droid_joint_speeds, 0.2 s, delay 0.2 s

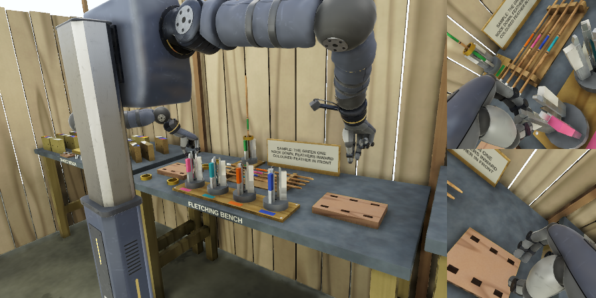R joints -13 84 -17 107 55 -29 31, 449 -454 964, 0 0 -100, 100 7 0, 28, tips 15 26 124, 23 68 125, 7 69 126, -10 40 66, -22 39 59. L joints -19 40 -20 129 16 -56 18, 351 198 898, 2 0 -100, -92 38 -2, 6, tips 15 -34 124, 24 -54 125, 7 -56 125, -10 -43 56, -22 -41 51. Torso joints 842. Base. Camera -421 -744 1221, 70 67 -24, 68 -73 -6

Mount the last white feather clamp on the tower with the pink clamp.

[0.00, 0.00, 0.00, -0.01, 0.01, 0.01, -0.01, 0.71, 0.000, 0.000, 0.000, 0.000, 0.000, 0.000, 0.000, 0.000, 0.000, 0.000, 0.000, 0.000, 0.000, 0.000, 0.000, 0.00, -0.02, -0.01, -0.01, -0.02, 0.01, 0.00, 1.00, 0.000, 0.000, 0.000, 0.000, 0.000, 0.000, 0.000, 0.000, 0.000, 0.000, 0.000, 0.000, 0.000, 0.000, 0.000, 0.000, 0.000, 0.000, 0.00]
